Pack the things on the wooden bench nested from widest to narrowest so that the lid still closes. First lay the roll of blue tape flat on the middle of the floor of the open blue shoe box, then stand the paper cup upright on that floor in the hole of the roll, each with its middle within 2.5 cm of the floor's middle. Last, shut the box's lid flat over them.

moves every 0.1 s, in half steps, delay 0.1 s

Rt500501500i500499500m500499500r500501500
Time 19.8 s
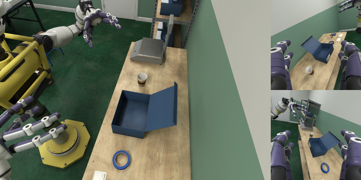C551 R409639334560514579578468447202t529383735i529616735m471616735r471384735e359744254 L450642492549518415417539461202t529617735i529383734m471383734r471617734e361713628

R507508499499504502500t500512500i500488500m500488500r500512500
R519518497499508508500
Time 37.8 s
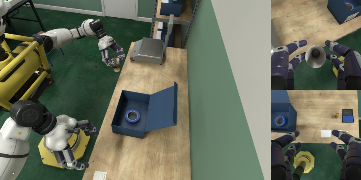C551 R444696318545589493485500401132t529421734i529579735m471579735r471421735e356670229 L465727519547580462438500421072t529549734i529451734m471451735r471549735e359724625

Le525548469
Le526546467
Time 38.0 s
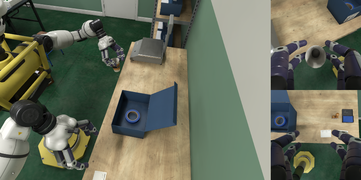C551 R444696318545589493485500401132t529421734i529579735m471579735r471421735e356670229 L465727519548579462438500421072t529549734i529451734m471451734r471549735e363733620

Le525536471
hold
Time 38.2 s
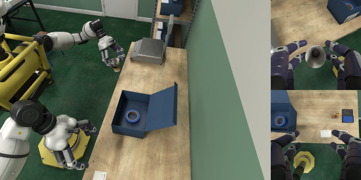C551 R443696318544589493485500401132t529421734i529579735m471579735r471421735e356670229 L465728519547580462438500421072t529549734i529451734m471451734r471549735e364736618

hold
Lr500497498
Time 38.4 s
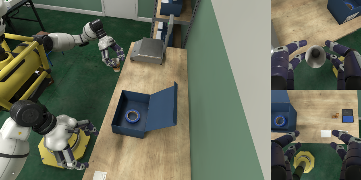C551 R444696318545589493485500401132t529421734i529579735m471579735r471421735e356670229 L465728519547580463438500421072t529549734i529451734m471451734r471549735e366738616

hold
Lr500497499
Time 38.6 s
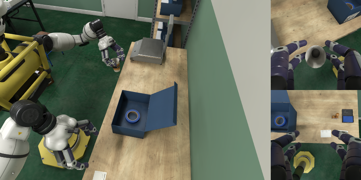C551 R443696318545589493485500401132t529421734i529579735m471579735r471421735e356670229 L465728519547580463438500421072t529549734i529451734m471451734r471549734e366738616

hold
L505494487m500503500
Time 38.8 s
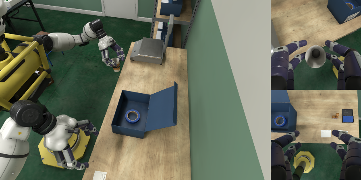C551 R443696318545589493485500401132t529421734i529579735m471579735r471421735e356670229 L465728519547580463438500421072t529549734i529451734m471451734r471549734e366738616

L510486470502498501500
L515482458503496503500r500496500e547438512
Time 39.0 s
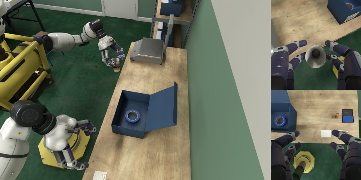C551 R443696318545589493485500401132t529421734i529579735m471579735r471421735e356670229 L466727518547580463438500421072t529549734i529451734m471451734r471549734e367737616

L515480457501496503500e539422520
L514482460499498502500e532428517
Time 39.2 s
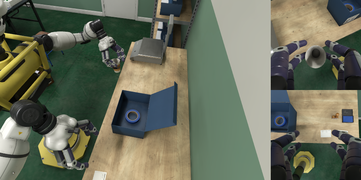C551 R444696318544589493485500401132t529421734i529579735m471579735r471421735e356670229 L467726514547581465440500420072t529549734i529451734m471451735r471549734e372730618

L513482462499498502500
L515480458497498501500
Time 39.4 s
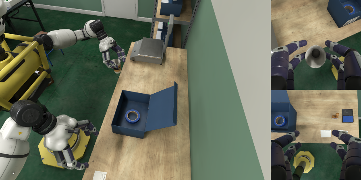C551 R443696318544589493485500401132t529421734i529579735m471579735r471421735e356670229 L469723509547582468442501419072t529549734i529451734m471451735r471549734e379719619

L516482455497498501500
L516482455499498502500r500497500
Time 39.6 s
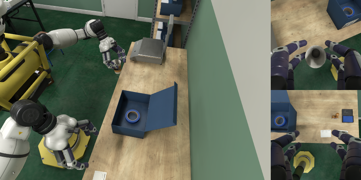C551 R444696318544589493485500401132t529421734i529579735m471579735r471421735e356670230 L471721504547582468443500418072t529549734i529451734m471451735r471549734e386719615

L517480453499498502500
L518478449501496503500
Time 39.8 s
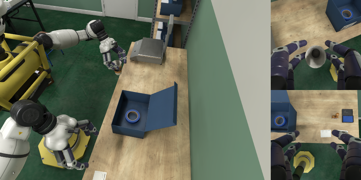C551 R443696318544589493485500401132t529421734i529579735m471579735r471421735e356670229 L472720501546583468443500418072t529549734i529451734m471451735r471549734e390719613

L519474441501496503500r500496500
L525470432501494503500
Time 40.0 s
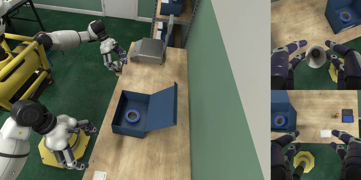C551 R443696318544589493485500401132t529421734i529579735m471579735r471421735e356670229 L474717494546584470445500416072t529549734i529451734m471451735r471549735e403720603

L528468421502494505500m500503499
L531464411502492505500e607486388
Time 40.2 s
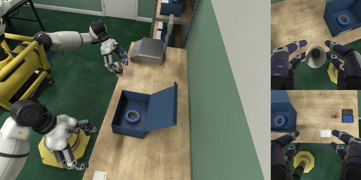C551 R443696318544589493485500401132t529421734i529579735m471579735r471421735e356670230 L476715489545584471447499415072t529549734i529451734m471451735r471549735e408720598

L534460406503492503500e604476380
L534460404505492504500e594472378
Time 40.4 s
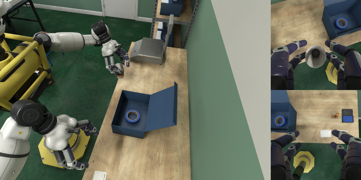C551 R443696318544589493485500401132t529421734i529579735m471579735r471421735e356670230 L480710477544586473450499414072t529549734i529451734m471451734r471549735e425717580

R500500500501500498500 L532460403503492503500e580462386
L533462401501492503500e567446402
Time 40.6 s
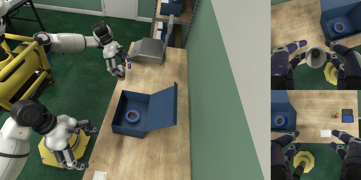C551 R444696318544589493485500401132t529421734i529579735m471579735r471421735e356670230 L483707470543587476452500412072t529549734i529451734m471451734r471549735e430715574

L533466401501492503500r500496499e554430425
R500498500 L534470404502494501500e542406448
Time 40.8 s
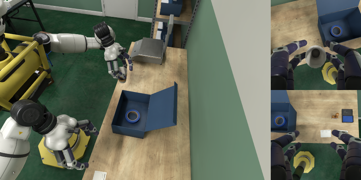C551 R444696318544589493485500401132t529421734i529579735m471579735r471421735e356670230 L486703459541588479455500411072t529549734i529451734m471451734r471549735e438709562

L534472399500496500500m500504500e534394458
L533478401497496501500e525396465
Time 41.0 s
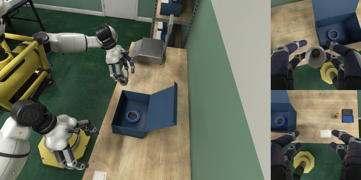C551 R444696318544589493485500401132t529421734i529579735m471579735r471421735e356670230 L491699447540590483458502409072t529549734i529451734m471451734r471549735e445693552

L537480398r500497499e519392464
Re498502499 L535486402494500500500e512398466
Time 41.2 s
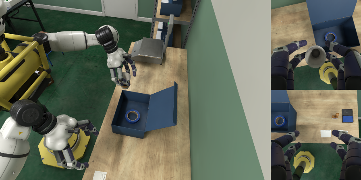C551 R444696318544589493485500401132t529421734i529579735m471579735r471421735e356670230 L493697438540590485460502409072t529549734i529451734m471451735r471549735e447687548

L535490402494500498500e510416452
L537494398e512454438
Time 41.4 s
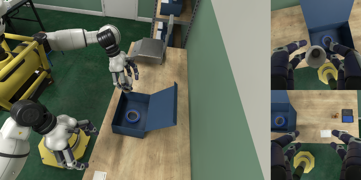C551 R444696318544589493485500401132t529421734i529579735m471579735r471421735e356670230 L497696428539591486461503408072t529549734i529451734m471451735r471549735e449675543

L537498398493502497500
L535510402
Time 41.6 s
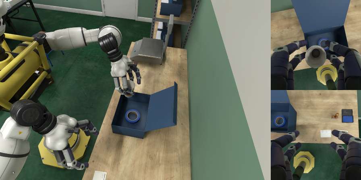C551 R444696318545589493485500401132t529421734i529579735m471579735r471421735e356670230 L501695417539591486461503408072t529549734i529451734m471451735r471549734e450668534

L531526411
L522554435
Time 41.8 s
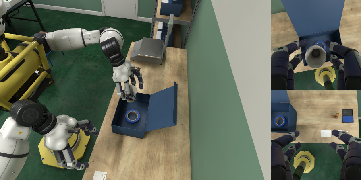C551 R444696318545589493485500401132t529421734i529579735m471579735r471421735e356670229 L505696406538591486461502408072t529549734i529451734m471451735r471549734e451666524

L513568462495500496500m500504499
L508564486
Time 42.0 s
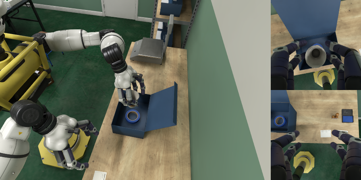C551 R444696318545589493485500401132t529421734i529579735m471579735r471421735e356670229 L507700398538591486461502408072t529549734i529451734m471451735r471549734e452668518

L501542496
L499522502
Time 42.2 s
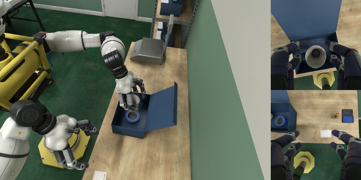C551 R444696318545589493485500401132t529421734i529579735m471579735r471421735e356670229 L508707396539591485462502408072t529549734i529451734m471451735r471549734e452671517

hold
hold
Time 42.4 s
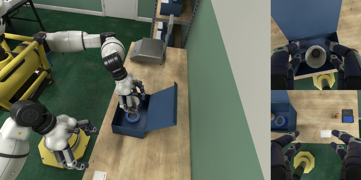C551 R444696318545589493485500401132t529421734i529579735m471579735r471421735e356670229 L508709396540590484462501408072t529549734i529451734m471451734r471549734e452673519

hold
hold
